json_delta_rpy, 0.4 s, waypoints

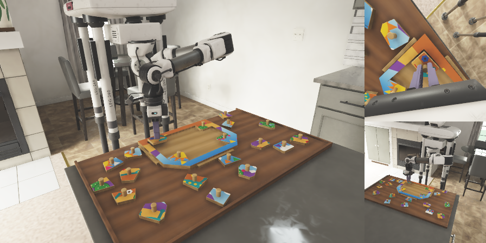R 554 -124 969, 0 1 -100, -88 47 1, 13. Base. Camera 1248 -471 1358, -76 51 -40, 57 82 -4

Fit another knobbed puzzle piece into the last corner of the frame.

{"arm": {"position": {"x": -1.7, "y": -2.0, "z": -6.8}, "grip": 0.07}, "base": {"forward": -0.1, "left": -0.2, "turn_left": 0.0}}
